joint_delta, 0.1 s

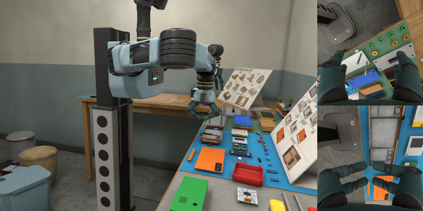R joints 99 36 -101 126 92 -81 89, 342 -72 77, 0 0 -100, 100 0 0, 8, tips 19 -13 106, 19 12 105, -19 12 105, -19 -12 105. L joints 33 107 -27 130 106 -87 -89, 331 370 154, 0 0 -100, 50 87 0, 112, tips 19 66 131, 19 -66 131, -19 -66 131, -19 66 131. Torso joints 627. Base. Camera 454 -912 321, -33 92 -21, 94 34 1

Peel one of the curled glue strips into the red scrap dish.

R475495477497462519506498t500499502i500501502m500501502r500499502 Li500500500m500500500r500500500 B500500500
